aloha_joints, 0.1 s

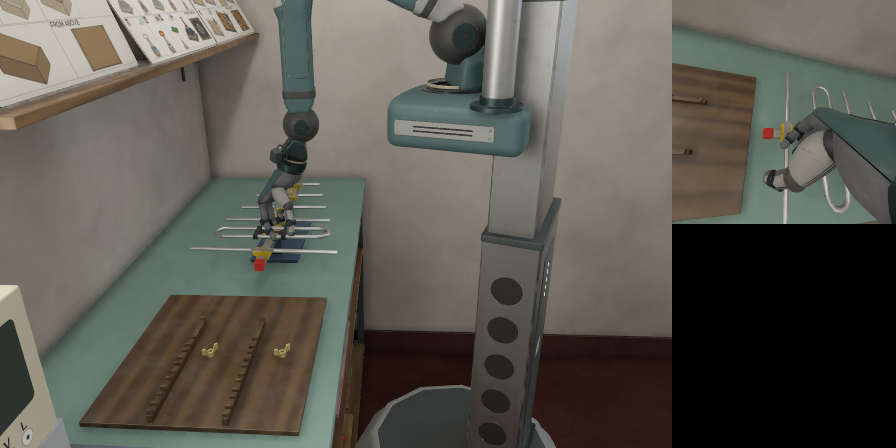R joints -30 50 130 -17 45, 370 217 141, -36 28 -89, 90 -13 -41, 25, tips 15 19 125, 15 74 125, 6 44 74. Torso joints 792. Base. Camera -258 1147 623, 43 -82 -39, -89 -46 -3
[-0.519, 0.875, 2.269, -0.300, 0.777, 0.26, 0.015, 0.019, 0.125, 0.015, 0.074, 0.125, 0.006, 0.044, 0.074, 0.792, 0.000, 0.000, 0.000]

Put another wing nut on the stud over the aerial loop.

[-0.707, 0.888, 2.276, -0.410, 0.620, 0.26, 0.016, 0.018, 0.125, 0.016, 0.074, 0.125, 0.006, 0.044, 0.074, 0.792, 0.000, 0.000, 0.000]
